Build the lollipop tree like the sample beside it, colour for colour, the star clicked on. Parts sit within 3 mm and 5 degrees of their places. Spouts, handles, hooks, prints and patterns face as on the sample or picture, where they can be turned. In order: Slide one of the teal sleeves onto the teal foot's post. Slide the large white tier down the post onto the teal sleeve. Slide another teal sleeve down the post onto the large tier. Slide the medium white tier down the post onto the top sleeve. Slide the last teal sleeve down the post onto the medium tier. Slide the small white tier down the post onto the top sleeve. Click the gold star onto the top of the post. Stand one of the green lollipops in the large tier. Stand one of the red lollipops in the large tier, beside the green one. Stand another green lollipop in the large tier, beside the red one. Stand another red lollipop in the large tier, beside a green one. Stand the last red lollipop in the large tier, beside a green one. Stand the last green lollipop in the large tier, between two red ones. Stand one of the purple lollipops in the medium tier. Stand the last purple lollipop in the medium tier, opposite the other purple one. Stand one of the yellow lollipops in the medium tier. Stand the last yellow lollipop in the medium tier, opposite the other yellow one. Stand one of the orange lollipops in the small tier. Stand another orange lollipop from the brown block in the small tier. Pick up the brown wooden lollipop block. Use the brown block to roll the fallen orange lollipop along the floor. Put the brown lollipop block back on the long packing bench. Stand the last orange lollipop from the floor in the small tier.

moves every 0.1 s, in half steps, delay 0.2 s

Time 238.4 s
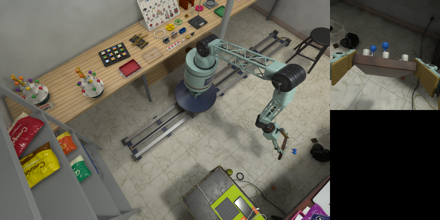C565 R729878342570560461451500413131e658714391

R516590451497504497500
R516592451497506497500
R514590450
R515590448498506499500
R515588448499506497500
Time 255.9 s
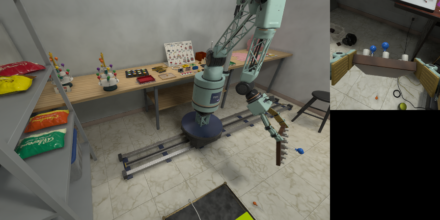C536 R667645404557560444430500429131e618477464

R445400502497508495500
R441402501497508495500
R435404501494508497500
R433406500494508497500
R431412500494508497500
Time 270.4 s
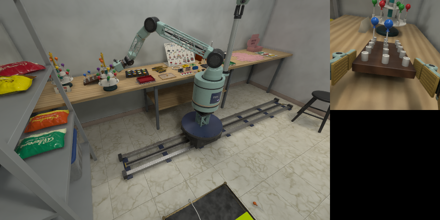C536 R324649627414532461459500591131e469532632

R502528500
R502520500
R502512500
hold
hold
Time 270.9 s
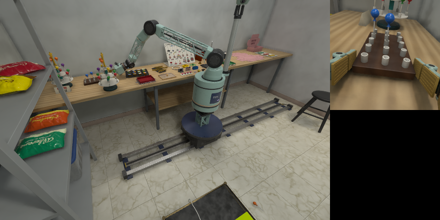C536 R325655627414532461459500591131e468537633

R500500498
hold
R500502500
R500504500
R500504500
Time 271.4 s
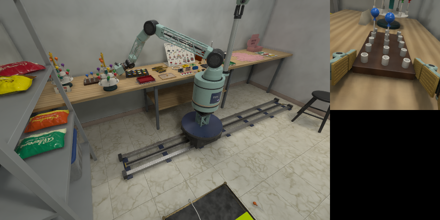C536 R325656627414533461459500591131e468537633

R500504498501500496515
hold
R500502500
R500502500
hold
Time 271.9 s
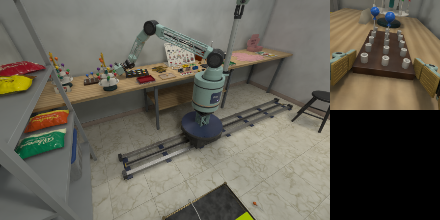C536 R325656627414534461459500591143e468537633

hold
R500498502
R506486503
R515468506500500500460
R530440513500500500460
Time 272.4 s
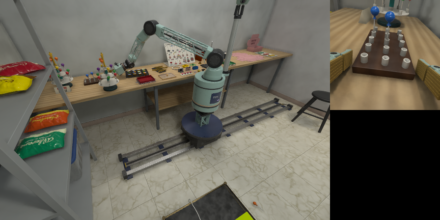C536 R325656627415534461459500591146e468537633

R544418517500500498460
R561410511503498496460
R570416504503496494460
R581422500503494492460
R587430497503494490460
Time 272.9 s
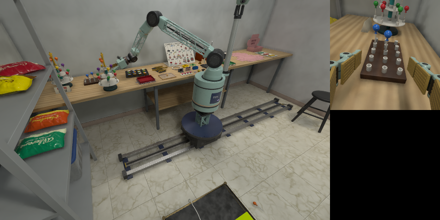C536 R338636630415535462459500591096e479514633

R590430495504494488460
R590434493504494488473
R590432493504494488500
R590432491504492488500
R591434485504492488500
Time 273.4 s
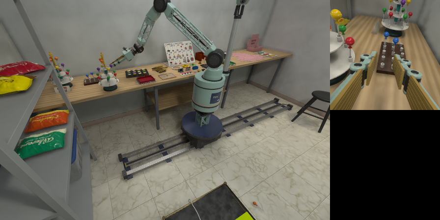C536 R362618629418543462457499591040e497488631

R590438477504490488500
R588442465504490488500
R587448456504488488500
R585454442503488490500
R581460433503486492500
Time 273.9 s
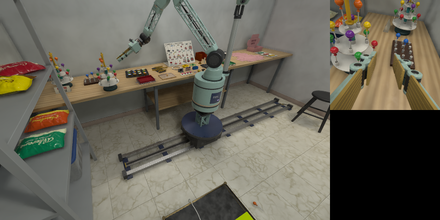C536 R386601622424551459452499588040e517467623

R577466420503484492500
R571472414501484492500
R566476407501484492500
R562480406501484494500
R561482402501482494500
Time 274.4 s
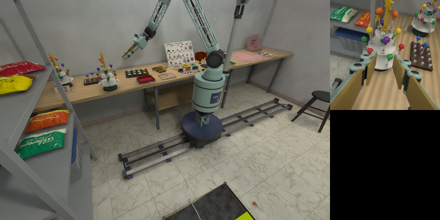C536 R406593602431556454444499583040e533454611

R561482402501482494500
R561482404501482494500
R563482404501484494500
R561484404503484496500
R561482404503482496500
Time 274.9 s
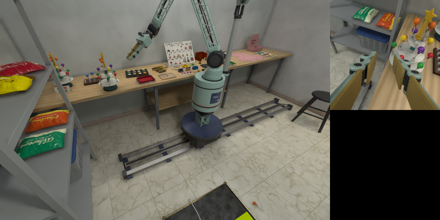C536 R421588580438559448435499576040e542447601

R561482404501482494500
R561482404501484494500
R561484404501484496500
R561486404501482496500
R561488402499482496500
